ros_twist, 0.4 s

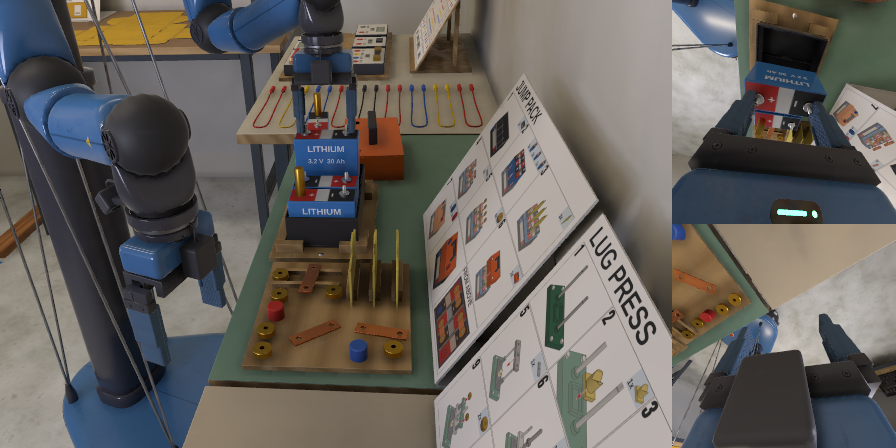R 512 -425 133, 0 0 -100, 0 -100 0, 94. L 453 64 176, 4 -10 -99, 94 33 0, 77. Base. Camera 904 -835 570, -38 77 -51, 91 42 -4

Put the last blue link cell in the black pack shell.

right_twist: {linear: {x: 0.000, y: 0.000, z: 0.000}, angular: {x: 0.00, y: 0.00, z: 0.00}}
right_gripper: {position: 0.094}
left_twist: {linear: {x: 0.005, y: -0.008, z: -0.046}, angular: {x: 0.02, y: 0.00, z: 0.02}}
left_gripper: {position: 0.065}
cmd_vel: {linear: {x: 0.000, y: 0.000}, angular: {z: 0.000}}
